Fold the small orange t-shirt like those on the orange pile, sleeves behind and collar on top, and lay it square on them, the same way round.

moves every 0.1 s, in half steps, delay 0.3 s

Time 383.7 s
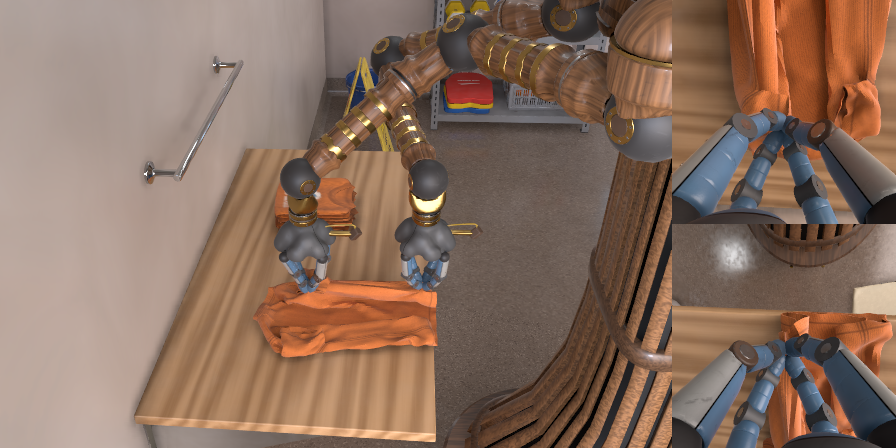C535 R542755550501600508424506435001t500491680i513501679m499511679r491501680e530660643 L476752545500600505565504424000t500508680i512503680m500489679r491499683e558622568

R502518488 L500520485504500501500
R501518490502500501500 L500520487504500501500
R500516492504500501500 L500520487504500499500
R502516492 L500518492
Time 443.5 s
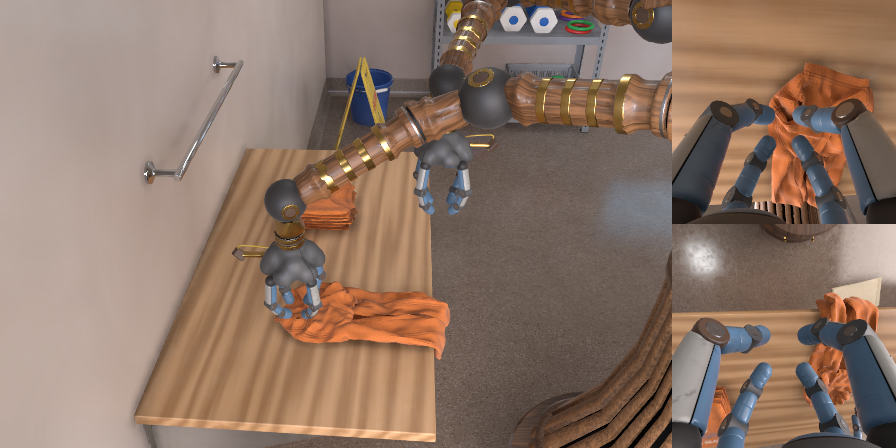C535 R554724584499599486424490436050t500465679i535500679m500535679r465500679e604627681 L471748525501600508435495575036t500528679i527500679m500472679r473500679e565634531

hold
R495498496500496500500t500504500i497500500m500497500r504500500
R487500496501490503500t500506500i495500500m500494500r506500500 L501498498502502501500
R480500498501486503500t500506500i495500500r506500500 L501498498502504501500
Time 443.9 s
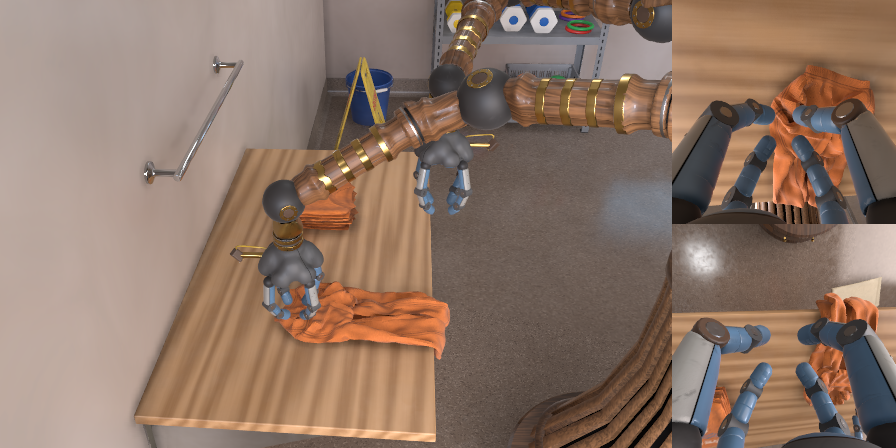C535 R554724584499599486424490436050t500465679i535500679m500535679r465500679e604627681 L471748525501600508435494575036t500528679i527500679m500472679r473500679e565634531

R476500497501484503500t500502499i498500499m500498499r503500499 L501498498500506500500
R468502496501478504500t500505498i493500497m500493497r508500497 L501498498500508500500
R461504496501474504500t500501500i498500500m500498500r501500500 L501498498502508501500
R456504494501470504500 L501500496502508501500
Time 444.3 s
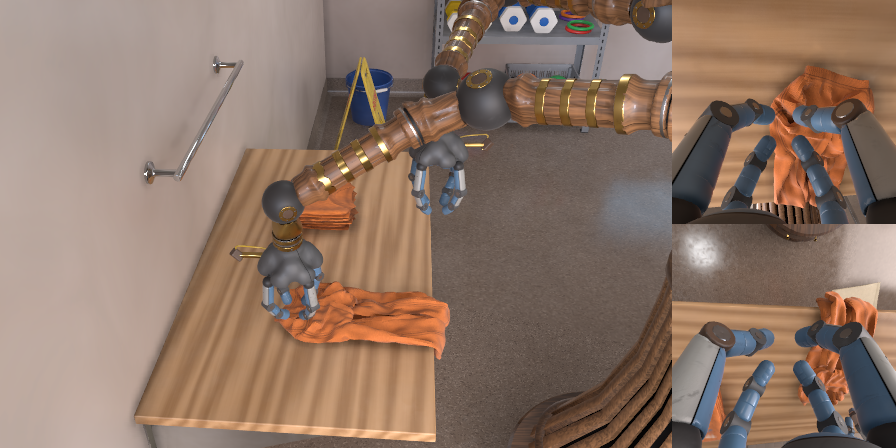C535 R550724583499599486430490429038t500471679i530500679m500529679r471500679e601626679 L470748525501600509437494577036t500528679i528500679m500472679r473500679e565634530

R450506493503466505500r498500501 L501500496499508502500
R446508491502464507500e459496470 L499500497499510502500
R446510491502464507500e462494473 L498500499502512501500
R446510491502462507500 L499502497502510501500
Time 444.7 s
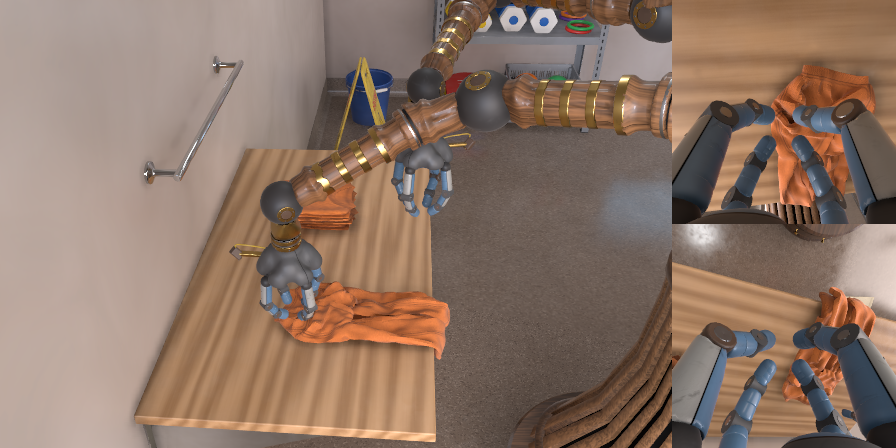C535 R540725583499599487449488415035t500473679i528500679m500527679r473500679e595626675 L470749525501600509442493581036t500528679i528500679m500472679r473500679e564635529

R446510491502462507500 L501502498502510501500
R447510490502462507500 L501500498500512500500
R447512490502462507500 L501502498500510500500
R447514490502464507500 L501502498502510501500
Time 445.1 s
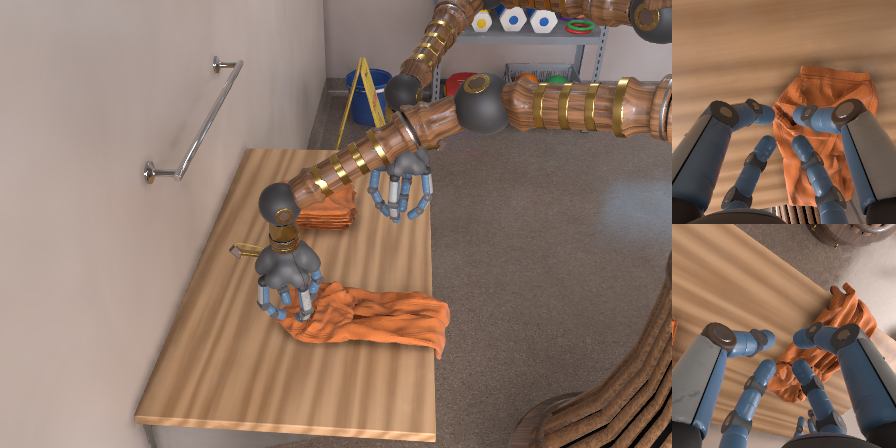C535 R526728581499599488479488403035t500473679i528500679m500528679r472500679e587625669 L469750525502599510450492586036t500528679i528500679m500472679r473500679e563635528

R449514488502464507500e467506466 L499502497502510501500
R449514488502462507500 L499502497502512501500
R449514488502464507500 L499504497502512501500
R450514486500466506500 L499502497502512501500
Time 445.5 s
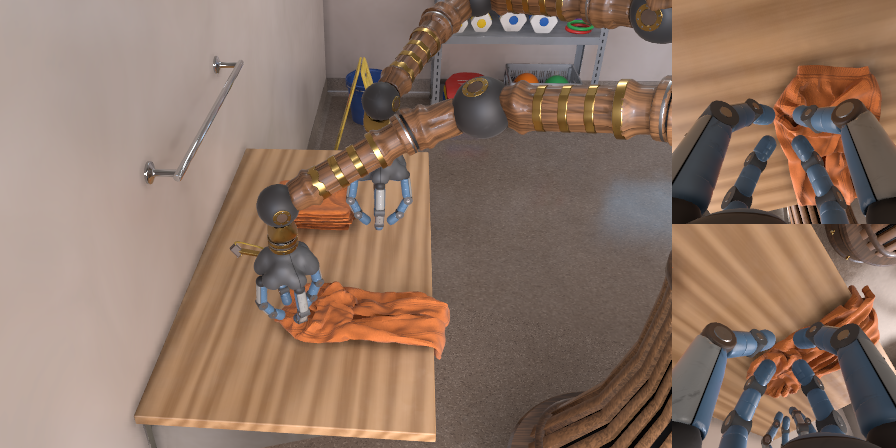C535 R515732579498599488505488401035t500473679i528500679m500528679r472500679e580627663 L468750525502599510456492589036t500528679i527500679m500472679r473500679e563637527

R448516486500466506500 L500502500501512503500
R448518484502466507500e468518456 L500502500501510503500
R449520482502468507500e465516451 L500504500502512501500
R447520481502468507500 L498504499502512501500
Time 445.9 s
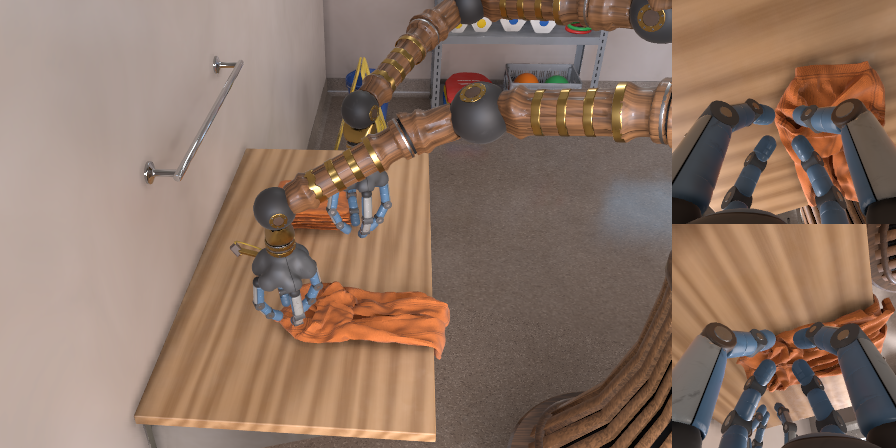C535 R503735577498599488532489406035t500473679i528500679m500528679r472500679e574630655 L468751525503599511464491593036t500528679i528500679m500472679r473500679e562638525

R450524480501466504500 L498506499501512503500
R452526481501466504500 L499506502501512503500
R453526481502468507500 L501508503502512501500
R458528480502468507500 L501508503502512501500
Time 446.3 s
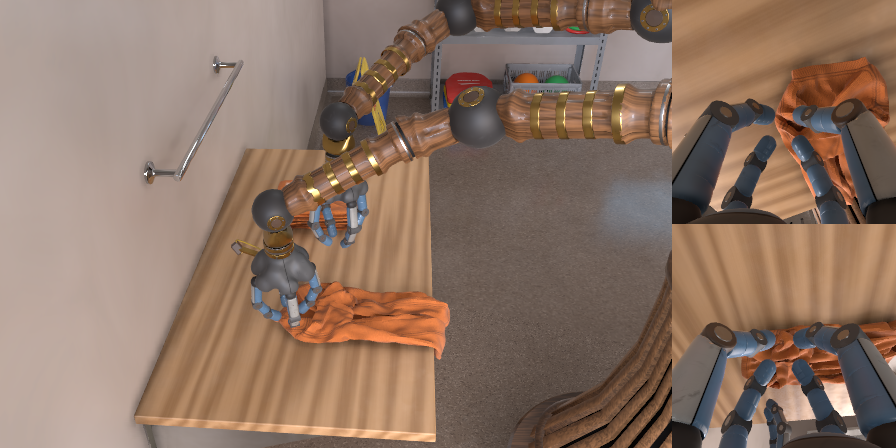C535 R490741572498599488558491419035t500473679i528500679m500528679r472500679e568634645 L466753526503599511474490596036t500528679i527500679m500472679r473500679e561639523

R460528479502468507500e472526441 L499508502501512503500
R464530480500470506500e478524445 L499506502501510503500
R468532482501474504500 L503508499499510502500
R473532485503478505500 L502510501499510502500
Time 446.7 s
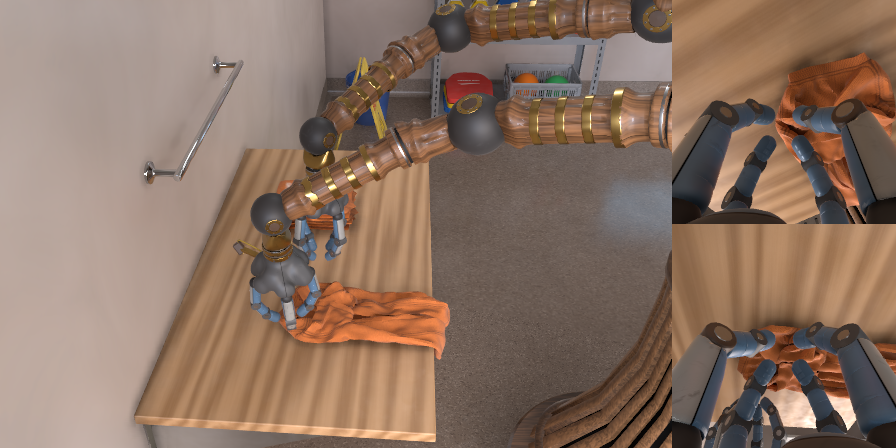C535 R481747569498599488575494434035t500473679i528500679m500528679r472500679e563639634 L466755527503599512482489598036t500528679i527500679m500472679r473500679e560642521

R480530485501482504500 L502510501502508501500
R485526487501488504500 L503508499502506501500
R489522488501490504500 L503506499501506503500
R492518491501492503500 L503504499499506502500
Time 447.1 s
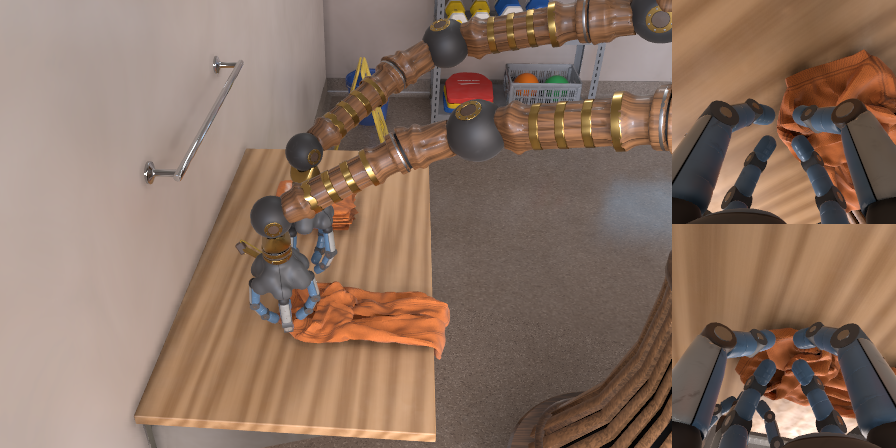C535 R474755566498599488586496449035t500473679i528500679m500528679r472500679e560645624 L465758527503599512490489599036t500528679i528500679m500472679r473500679e559644518

R495512494501494503500 L504502499500504500500
hold
R501500498
hold
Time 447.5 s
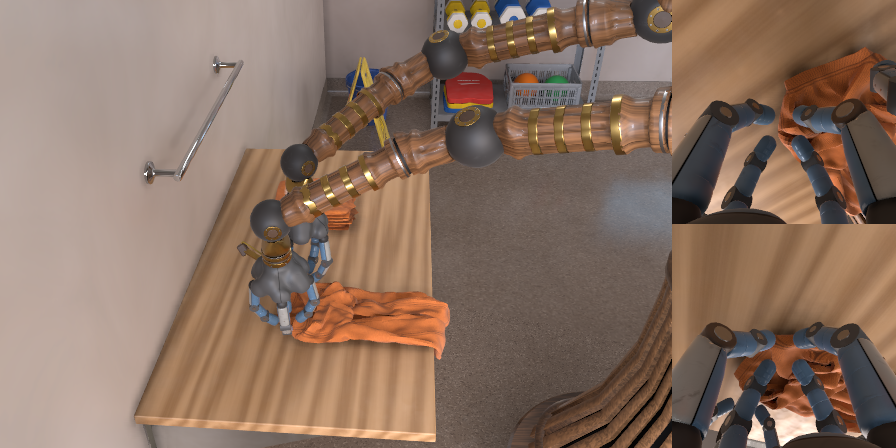C535 R472759564497599488589497454035t500473679i528500679m500528679r472500679e559648619 L465760528503599512493489599036t500528679i527500679m500472679r473500679e559646517

R503498499500500500500
hold
hold
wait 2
R504496499
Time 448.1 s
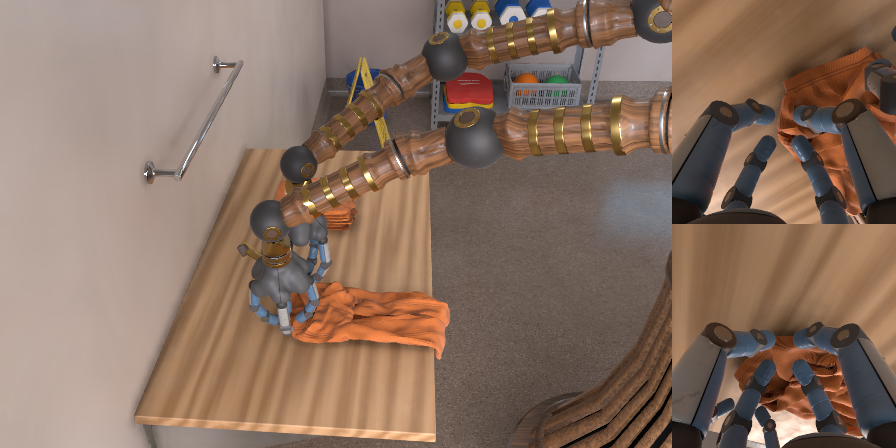C535 R472759564497599488589497454035t500473679i528500679m500528679r472500679e559648619 L465760528503599512493489599036t500528679i528500679m500472679r473500679e559646517

L506496495
hold
R503496497
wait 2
R503502497 L505502497
